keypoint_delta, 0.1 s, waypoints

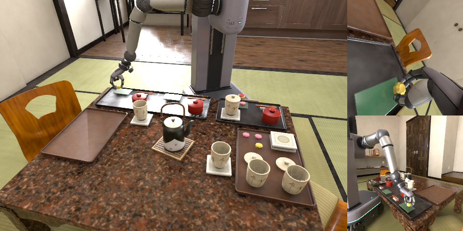R -354 621 1187, 1 100 0, -99 1 -16, 25, tips 13 20 104, 20 58 105, 5 57 105, -8 35 50. Base. Camera 996, -2 58 81, 100 3 0

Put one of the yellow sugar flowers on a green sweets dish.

R501518503484500496512500500t501506499i500497499m500497499r500500500 B500501500
